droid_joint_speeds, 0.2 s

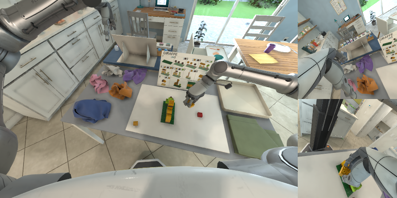R joints 45 75 -53 119 114 -69 -70, 469 -286 197, -1 -1 -100, -41 91 -1, 26, tips 15 30 134, 25 72 135, 6 72 135, -11 47 60. L joints 82 51 -50 109 64 -97 68, 688 140 515, 0 0 -100, -100 0 0, 104, tips 9 10 133, 25 -112 135, 6 -113 135, -11 -113 131. Torso joints 795. Base. Camera 130 -6 724, 59 -4 -81, -6 -100 0

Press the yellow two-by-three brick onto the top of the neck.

[0.10, -0.08, -0.09, 0.50, -0.85, 0.84, 1.97, 0.89, 0.000, 0.000, 0.000, 0.000, 0.000, 0.000, 0.000, 0.000, 0.000, 0.000, 0.000, 0.000, 0.00, 0.00, 0.00, 0.00, 0.00, 0.00, 0.00, 0.00, 0.000, 0.000, 0.000, 0.000, 0.000, 0.000, 0.000, 0.000, 0.000, 0.000, 0.000, 0.000, 0.000, 0.000, 0.000, 0.00]
